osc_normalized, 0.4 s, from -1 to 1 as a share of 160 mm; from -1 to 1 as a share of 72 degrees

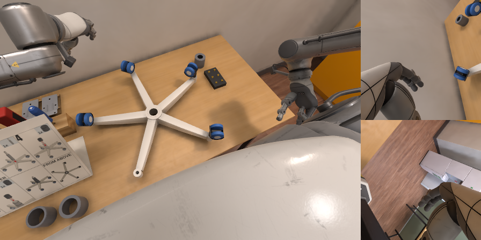R 192 -478 202, -51 79 -35, -64 -62 -46, 80, tips 11 3 134, 26 99 135, 7 99 135, -11 44 71. L 713 53 333, 51 24 -82, -53 84 -9, 80, tips 11 -3 134, 26 -99 136, 7 -99 135, -11 -43 72. Base. Camera 112 -33 732, 42 -20 -88, -44 -90 0

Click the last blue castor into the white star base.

[0.002, 0.001, 0.000, 0.000, 0.000, 0.000, -0.54, 0.000, 0.000, 0.000, 0.000, 0.000, 0.000, 0.000, 0.000, 0.000, 0.000, 0.000, 0.000, 0.002, 0.001, -0.001, 0.000, 0.000, 0.000, -0.54, 0.000, 0.000, 0.000, 0.000, 0.000, 0.000, 0.000, 0.000, 0.000, 0.000, 0.000, 0.000, 0.130, 0.692, 0.001]
